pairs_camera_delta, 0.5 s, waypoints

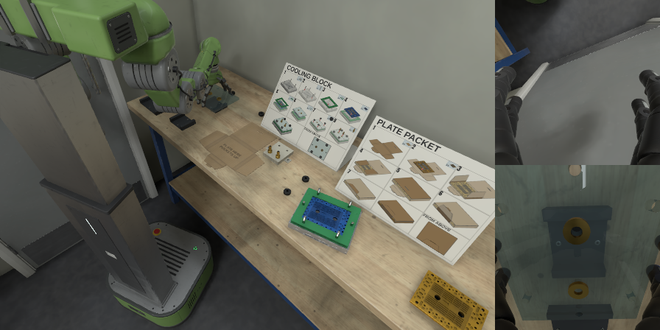R -163 -336 1430, 0 70 71, -72 50 -49, 126, tips 19 -85 139, 18 86 139, -18 86 139, -18 -86 139. L -850 -130 1308, 0 71 71, -93 25 -25, 126, tips 18 74 147, 18 -74 147, -18 -74 147, -18 74 147. Base. Camera 832, 0 -70 -71

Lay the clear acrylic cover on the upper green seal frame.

R: position x=+3 y=-12 z=-20 rotation rx=-0.1 ry=+0.0 rz=+0.0 thumb thumb_x=+0 thumb_y=+22 thumb_z=+8 index index_x=+0 index_y=-35 index_z=+11 middle middle_x=+0 middle_y=-36 middle_z=+11 ring ring_x=+0 ring_y=+36 ring_z=+11 | L: position x=+0 y=+0 z=+0 rotation rx=+0.1 ry=-0.1 rz=+0.1 | base forward=+0 left=+0 turn_left=+0.0
